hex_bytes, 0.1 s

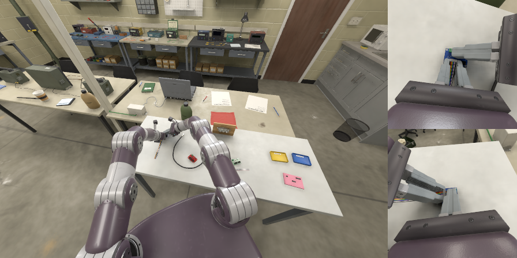R -219 755 635, -82 57 12, 9 -7 99, 0. L -234 756 603, 9 80 59, 99 0 -14, 17. Base. Camera 776, 0 75 67, 100 0 0

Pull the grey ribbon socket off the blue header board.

800800800800800800FFF80F8007EC800800800E91800800800
